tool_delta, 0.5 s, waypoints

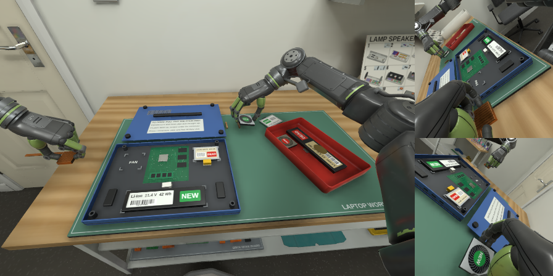R 134 359 490, -13 99 0, -98 -13 -13, 51, tips 15 9 124, 24 75 125, 7 75 125, -10 42 56, -22 42 51. L -370 353 294, 1 100 1, -100 1 -7, 19, tips 17 -23 107, 17 -69 108, 6 -45 63, -10 -43 56, -22 -42 51. Base. Head -7 43. Camera 1206, 0 68 73, 100 0 0

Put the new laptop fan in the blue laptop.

R536613501499500500486t501515499i499494499m500494498r500500500l500500500 L500500500500500500485t499491497i502511495m500500500r500500500l500500500 B500500500
